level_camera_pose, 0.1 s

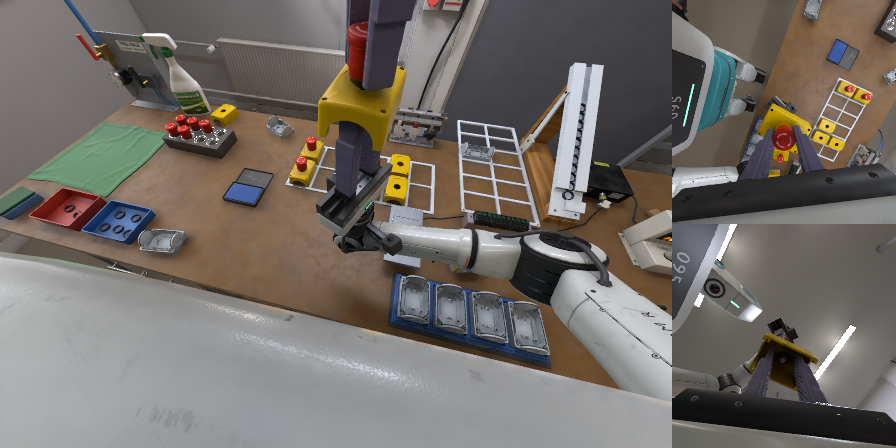R 29 119 222, 0 -100 0, 61 0 79, 35. L 28 84 222, 0 100 0, -30 0 96, 35. Base. Head 13 57. Camera 548, 0 84 54, 100 0 0
R507530306500400500561500579035 L507521305500600500470500596035 B500500500 E500500

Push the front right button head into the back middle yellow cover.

R507530305500400500565500576040 L507521305499600500465500594025
